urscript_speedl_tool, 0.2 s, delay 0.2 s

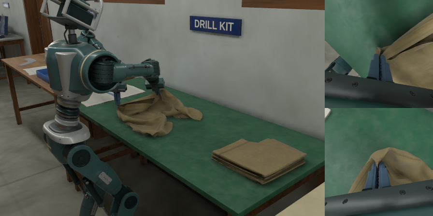R -49 637 1975, 17 81 56, 98 -10 -17, 4. L -283 631 1801, -1 100 1, 99 1 -15, 3. Base. Camera 1519, -1 35 94, 100 4 0

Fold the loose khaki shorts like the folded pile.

speedl(in_tool([0.000, 0.000, 0.000, 0.00, 0.00, 0.00]), a=5) # right
rq_move(255) # right
speedl(in_tool([0.000, 0.000, 0.000, 0.00, 0.00, 0.00]), a=5) # left
rq_move(252) # left
set_base([0.000, 0.141, 0.00])
